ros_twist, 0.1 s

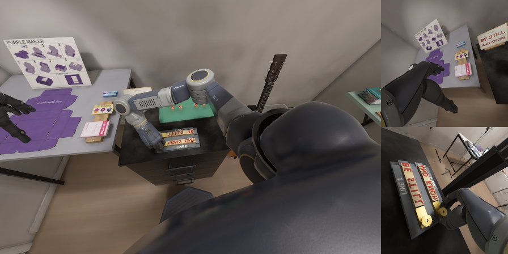R 412 -40 866, 0 0 -100, -96 -29 0, 17, tips 14 31 124, 24 63 126, 6 63 125, -10 40 60, -21 39 54. L 511 265 1141, 0 0 -100, -100 0 0, 96, tips 15 12 123, 21 -106 124, 4 -106 125, -13 -107 122, -28 -104 102. Base. Head -31 57. Camera 94 -34 1442, 47 -28 -84, -51 -86 0

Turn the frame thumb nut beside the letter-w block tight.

right_twist: {linear: {x: 0.000, y: 0.000, z: 0.000}, angular: {x: -0.02, y: 0.01, z: -2.14}}
right_gripper: {position: 0.002}
right_thumb: {thumb_x: 0.005, thumb_y: 0.018, thumb_z: -0.008}
right_index: {index_x: 0.000, index_y: 0.000, index_z: 0.000}
right_middle: {middle_x: 0.000, middle_y: 0.000, middle_z: 0.000}
right_ring: {ring_x: 0.000, ring_y: 0.000, ring_z: 0.000}
right_little: {little_x: -0.003, little_y: 0.010, little_z: -0.011}
left_twist: {linear: {x: 0.000, y: 0.000, z: 0.000}, angular: {x: 0.00, y: 0.00, z: 0.00}}
left_gripper: {position: 0.096}
left_thumb: {thumb_x: 0.000, thumb_y: 0.000, thumb_z: 0.000}
left_index: {index_x: 0.000, index_y: 0.000, index_z: 0.000}
left_middle: {middle_x: 0.000, middle_y: 0.000, middle_z: 0.000}
left_ring: {ring_x: 0.000, ring_y: 0.000, ring_z: 0.000}
left_little: {little_x: 0.000, little_y: 0.000, little_z: 0.000}
cmd_vel: {linear: {x: 0.000, y: 0.000}, angular: {z: 0.00}}
head: {pan: 0.00, tilt: 0.00}
